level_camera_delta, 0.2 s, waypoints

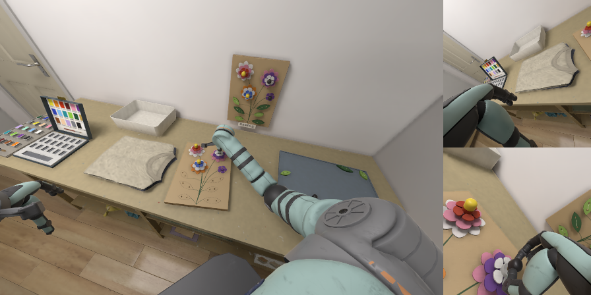R 15 543 529, 0 100 1, 2 -1 100, 8, tips 15 25 90, 15 51 92, 5 38 52. L -367 353 141, 0 100 0, 50 0 -87, 81, tips 13 10 103, 18 -89 104, 3 -90 105. Base. Head -30 40. Camera 606, 3 70 71, 100 -5 0

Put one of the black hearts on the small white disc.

R500509500499500501492t500503498i501495498m500499501 L501500500500500500500 B500500500 E501500
